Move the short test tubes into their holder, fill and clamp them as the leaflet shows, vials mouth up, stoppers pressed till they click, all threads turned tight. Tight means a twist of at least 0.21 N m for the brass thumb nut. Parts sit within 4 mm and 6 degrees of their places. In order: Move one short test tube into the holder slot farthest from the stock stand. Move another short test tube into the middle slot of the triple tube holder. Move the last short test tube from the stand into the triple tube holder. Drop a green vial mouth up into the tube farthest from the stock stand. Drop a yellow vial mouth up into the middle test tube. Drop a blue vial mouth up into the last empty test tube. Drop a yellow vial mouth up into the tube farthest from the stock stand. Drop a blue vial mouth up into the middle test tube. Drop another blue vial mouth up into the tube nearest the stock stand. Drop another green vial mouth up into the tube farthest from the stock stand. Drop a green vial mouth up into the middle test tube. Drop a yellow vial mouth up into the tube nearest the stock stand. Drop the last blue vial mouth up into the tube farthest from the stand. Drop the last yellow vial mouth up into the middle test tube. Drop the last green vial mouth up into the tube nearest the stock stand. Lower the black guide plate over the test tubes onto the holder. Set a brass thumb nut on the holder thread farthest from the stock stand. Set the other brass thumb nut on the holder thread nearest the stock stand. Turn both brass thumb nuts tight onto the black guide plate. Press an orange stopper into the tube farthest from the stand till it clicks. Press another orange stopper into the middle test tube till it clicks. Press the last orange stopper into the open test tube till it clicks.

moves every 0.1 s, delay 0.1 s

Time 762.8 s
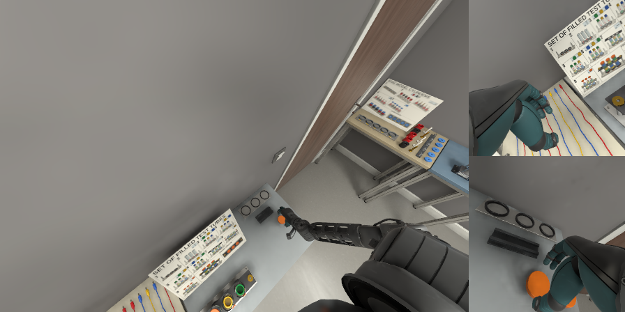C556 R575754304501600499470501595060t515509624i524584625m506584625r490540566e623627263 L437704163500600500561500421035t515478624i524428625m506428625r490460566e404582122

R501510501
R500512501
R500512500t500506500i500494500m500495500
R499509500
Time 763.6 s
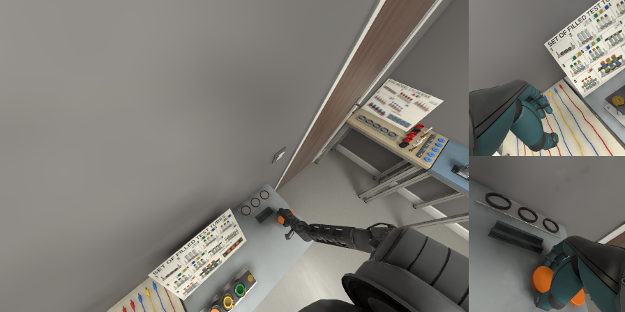C556 R575760304501600499470501595046t515515624i524577625m506577625r490540566e618632261 L437704163500600500561500421035t515478624i524428625m506428625r490460566e404582122

Rt500501500m500499500
Rt500506499i499498500m500498499r500500499
R500499499t501512499i499495500m500496499r500500497
R498491498t501515498i499493499m500493498
R495483495r500500497
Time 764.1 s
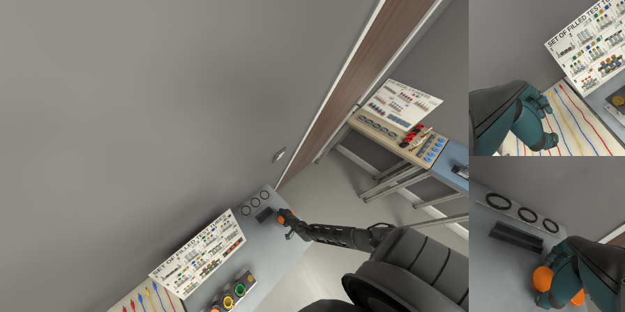C556 R575760304501600499470501595044t515517624i524576625m506576625r490540564e618632261 L437704163500600500561500421035t515478624i524428625m506428625r490460566e404582122

R487479485500499500500t501514498i499491499m500491498r500500497
R477479474500498501500
R469480465500497501500r500500497e507495495
R467481463500497500500r500501497e503498494
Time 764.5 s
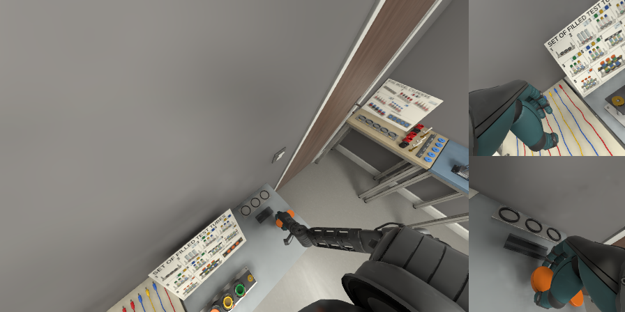C556 R567751296500600499468501595043t515517624i523575625m506575625r490540561e623627260 L437704163500600500561500421035t515478624i524428625m506428625r490460566e404582122

R466482462500496500500e501501491
R466482461500496500500m500493498r500501498e499503488
R465482462500496500500e497505487
R465482462500495500500t500515497r500501498e496506486
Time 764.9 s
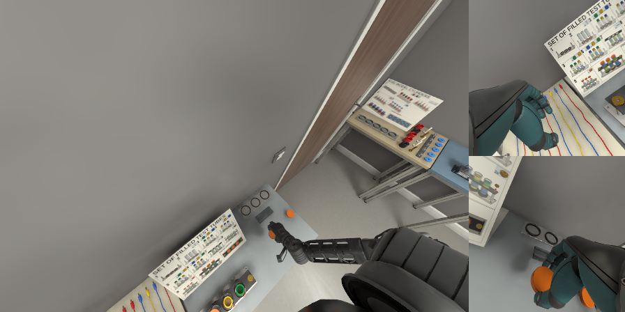C556 R553743280501600499463501593043t515517624i523575625m506575625r490541558e624627257 L437704163500600500561500421035t515478624i524428625m506428625r490460566e404582122

R466482461500495500500e495507486
R466481461500495500500
R465481462500495500500i500493499r500501499
R466482462500495500500
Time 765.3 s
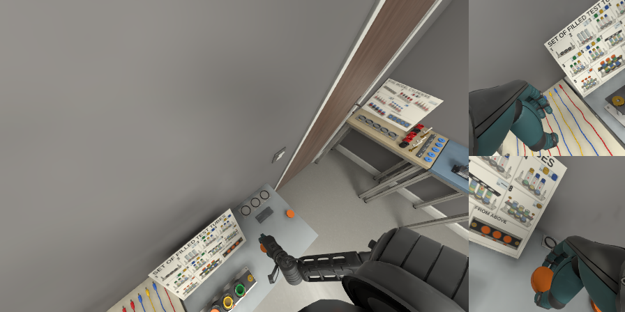C556 R538734263501600500456501590043t515517624i523575625m506575625r490542556e622630250 L437704163500600500561500421035t515478624i524428625m506428625r490460566e404582122

R466482462500495500500
R466482462500494501500e486510483
R466482462500494501500e484511483
R466483462499495500500e481511480
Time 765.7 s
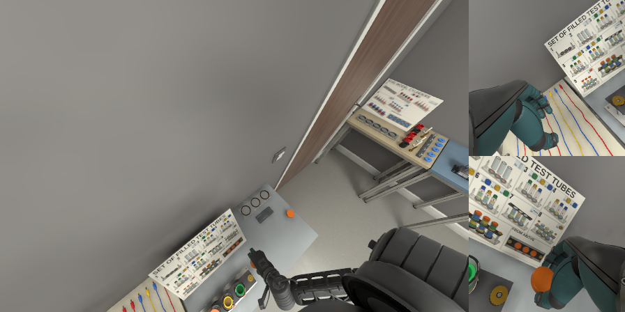C556 R524727247500600500449500586043t515517624i524575626m506575625r490543555e616635242 L437704163500600500561500421035t515478624i524428625m506428625r490460566e404582122

R465487460499496500500e477512478
R464492460500496500500
R464497460500495500500
R464501460500496500500
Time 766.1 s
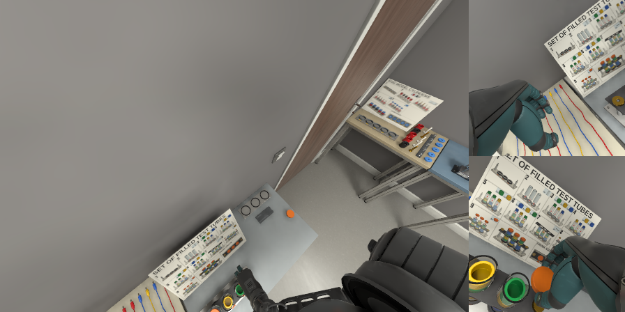C556 R508722230501600500443501582043t514517624i524575626m506575625r490543555e607640232 L437704163500600500561500421035t515478624i524428625m506428625r490460566e404582122

R467502463500497500500
R472502468500497501500
R480502477t502515498
R487502485499499500500
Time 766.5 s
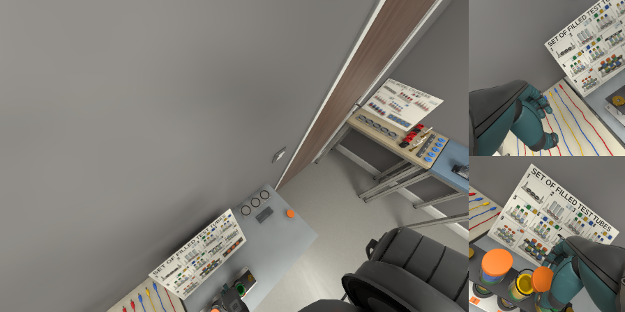C556 R495723215500600500439500579043t515517624i524575626m506575625r490543555e594643223 L437704163500600500561500421035t515478624i524428625m506428625r490460566e404582122

R493501493
R498500498
hold
hold
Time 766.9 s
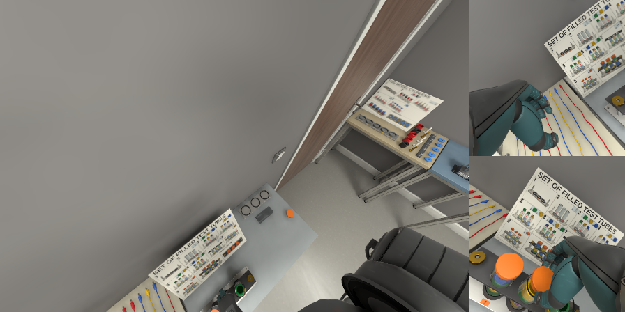C556 R493723212500600499439501579043t515517624i524575626m506575625r490543555e590644220 L437704163500600500561500421035t515478624i524428625m506428625r490460566e404582122

R500503500499500501500t502519497i498490498m500491498r500500501
R501506501497500501500t503532491i498484496m499485495
R501507502t504542485i497479494m499480493
R500505501i498479494e498502505
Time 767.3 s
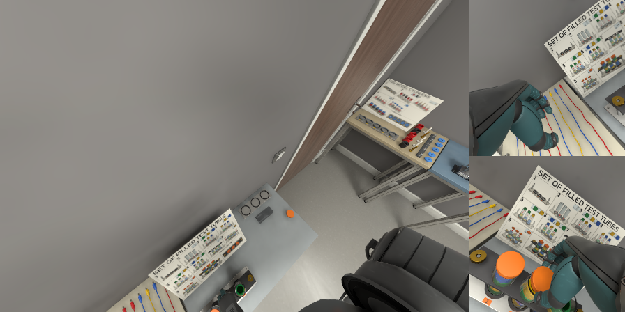C556 R493724212500600497439502579042t515518624i524574625m506574625r490543556e590644221 L437704163500600500561500421035t515478624i524428625m506428625r490460566e404582122

R500504499t504542485i498477494m500479493
R500505500
R500506500r500500499
R499506500
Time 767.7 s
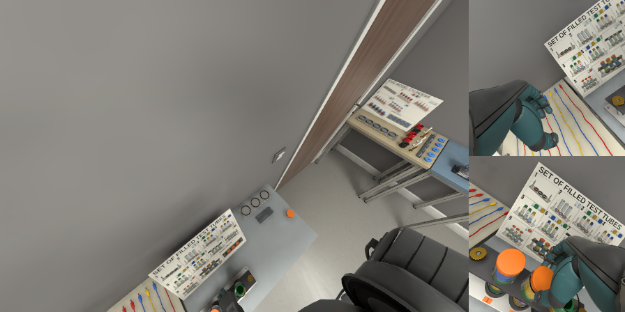C556 R493727212499600497439502579041t515518624i525574625m506574625r490543556e589644222 L437704163500600500561500421035t515478624i524428625m506428625r490460566e404582122

R500507500
R501509500
R501512500
R502514500
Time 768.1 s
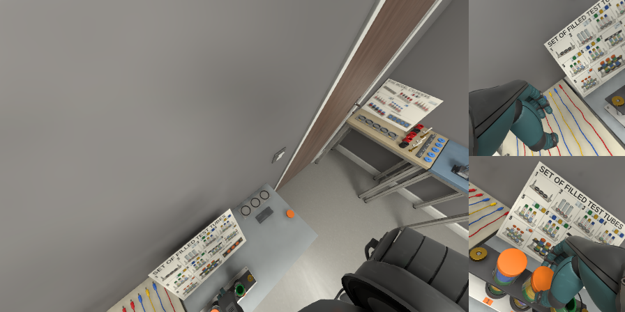C556 R492728212499600497439502579041t515518624i525573625m506573625r490543555e588645222 L437704163500600500561500421035t515478624i524428625m506428625r490460566e404582122

R502513500
R503513500
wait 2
R503507500
R503503500t504534491i498485497m500485496
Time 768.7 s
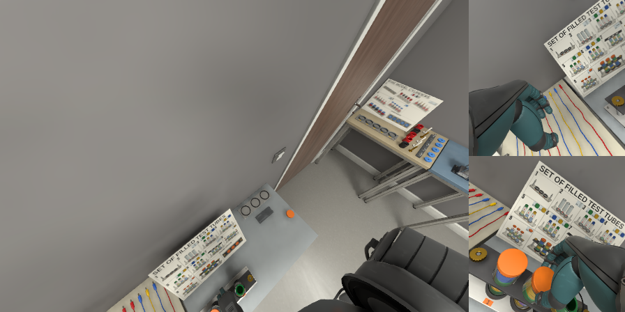C556 R492728212499600497439502579041t514517624i525572625m506573624r490543555e588645222 L437704163500600500561500421035t515478624i524428625m506428625r490460566e404582122

R503503500t501512498i499495499m500495499
Rt500499500i500501500m500501500
Rt500497500i500503500m500503500
Rt500495500i500504500m500504500
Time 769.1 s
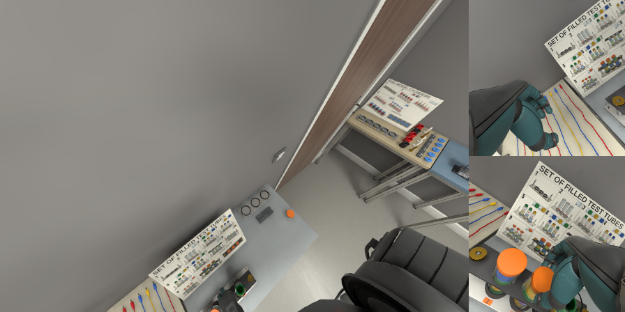C556 R493728212499600497439502579045t514515624i525574625m506575625r490543555e589645222 L437704163500600500561500421035t515478624i524428625m506428625r490460566e404582122

R501502500t500491500i499510500m500511500r500498505
Rt501494500i499511500r500499505
Rt501498500i499505500m500505500r500499505
R500498500t501501500r500499506
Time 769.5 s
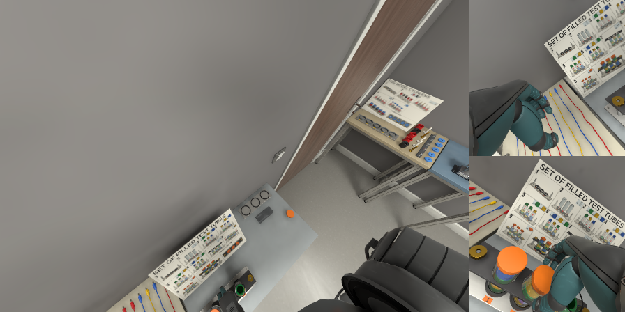C556 R493729212499600497439502579063t514508624i524585625m506585625r490541560e588645222 L437704163500600500561500421035t515478624i524428625m506428625r490460566e404582122

R500490500t500502500
R501481501r500499504
R506473506t500501500
R513471513500501500500
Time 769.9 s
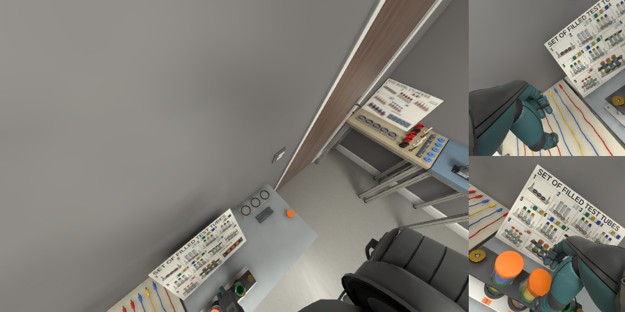C556 R493723213499600497439502579060t515509624i524584625m506584625r490540566e590644222 L437704163500600500561500421035t515478624i524428625m506428625r490460566e404582122

R525482525501503500500
R534495534501504500500e532492521
R538504539500504500500e532491526
R538508540500505500500e530489525
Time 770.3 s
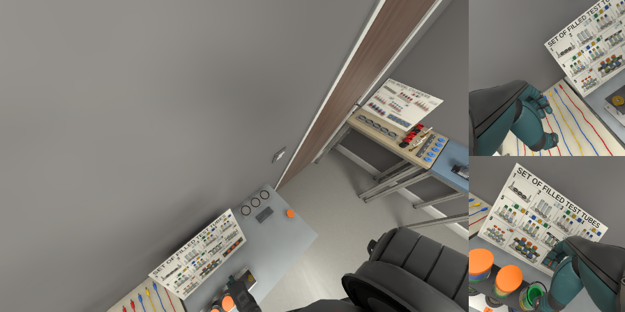C556 R505717224499600497442502582060t515509624i524584625m506584625r490540566e602641227 L437704163500600500561500421035t515478624i524428625m506428625r490460566e404582122

R538511539500506500500e527488523
R537513539501506499500e524488522
R537514539501506499500e522488521
R537514538500507500500e520487520
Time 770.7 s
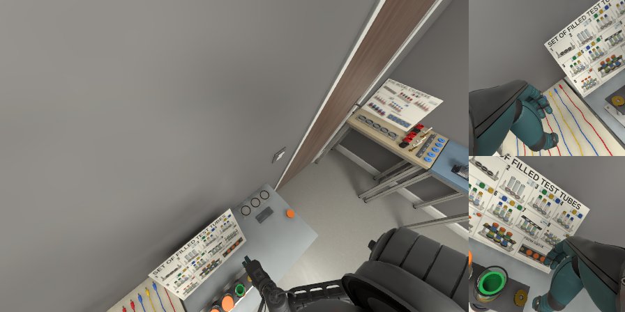C556 R521722241500600497449502586060t515509624i524584625m506584625r490540566e614636237 L437704163500600500561500421035t515478624i524428625m506428625r490460566e404582122

R537514538500507500500e518486520
R536514538501507500500e516486519
R537515538501507499500e514487518
R537515538501507499500e513488517
